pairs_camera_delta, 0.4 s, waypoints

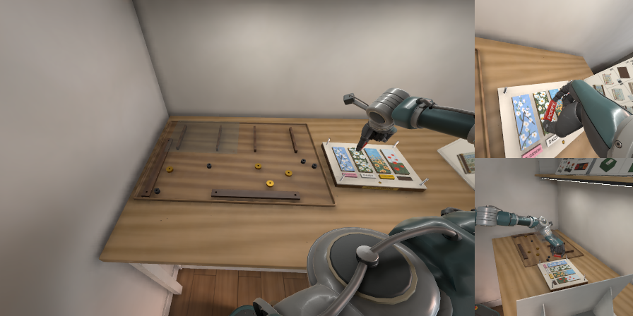R 447 -50 667, -1 69 72, 76 -47 45, 27, tips 15 18 124, 15 76 125, 6 45 63, -10 42 56, -22 42 51. Base. Head -38 46. Camera 561, 0 -69 -72

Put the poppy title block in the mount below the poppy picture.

position x=+100 y=+47 z=-35 rotation rx=-0.4 ry=+20.9 rz=+21.3 grip=-15 thumb thumb_x=+1 thumb_y=+11 thumb_z=-2 index index_x=+1 index_y=-11 index_z=-2 middle middle_x=+0 middle_y=+0 middle_z=+0 ring ring_x=+1 ring_y=-1 ring_z=+1 little little_x=+0 little_y=+0 little_z=+0 | base forward=+0 left=-1 turn_left=+0.0
